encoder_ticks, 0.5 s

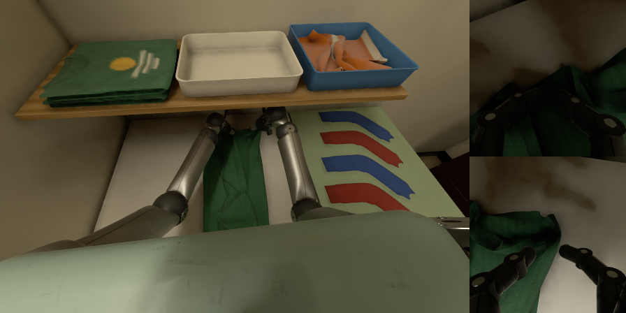R joints 16 1 -2 94 -19 -81 101, 655 -196 824, 48 4 -88, 17 -98 5, 26, tips 0 -23 145, 23 102 130, 0 21 147, -23 102 129. L joints 27 -10 -22 66 0 -62 86, 699 -25 770, 50 -19 -85, -46 -88 -7, 12, tips 0 16 145, 23 -102 129, 0 -14 147, -23 -102 130. Torso joints 747. Base. Head -6 59. Camera 122 -8 1458, 51 -6 -86, -11 -99 0
2234,2062,2026,3117,1827,1127,3200,26,0,-23,145,23,102,130,0,21,147,-23,102,129,2359,1939,1795,2796,2046,1339,3025,12,0,16,145,23,-102,129,0,-14,147,-23,-102,130,747,0,0,2048,1976,2717

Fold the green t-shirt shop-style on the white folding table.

2262,1981,2184,3073,1637,1141,3062,26,0,-23,145,23,103,129,0,21,147,-23,103,129,2360,1939,1793,2794,2046,1340,3025,13,0,17,146,23,-103,129,0,-14,147,-23,-103,129,746,0,0,2048,1976,2717
